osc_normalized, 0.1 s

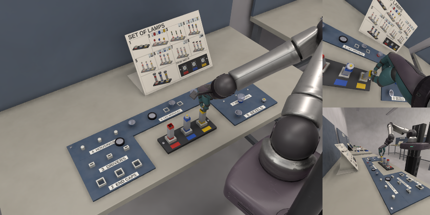R 457 -108 110, 2 -1 -100, 91 -41 2, 6, tips 15 32 124, 15 61 126, 6 45 63, -10 42 56, -22 42 51. Camera -89 574 962, 55 -46 -70, -67 -75 -3

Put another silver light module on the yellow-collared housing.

[0.000, 0.000, 0.000, 0.000, 0.000, 0.000, 1.00, 0.000, 0.000, 0.000, 0.000, 0.000, 0.000, 0.000, 0.000, 0.000, 0.000, 0.000, 0.000, 0.000, 0.000, 0.000]
